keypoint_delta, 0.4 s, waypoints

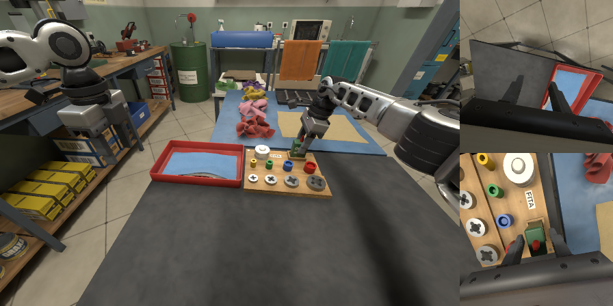R 251 371 501, -19 98 2, 11 0 99, 50. L -253 246 312, 1 100 0, 10 0 99, 50. Base. Head 0 39. Camera 438, 0 63 78, 100 0 0

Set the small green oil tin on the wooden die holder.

R500462500500499496501499505 L500500500 E500500
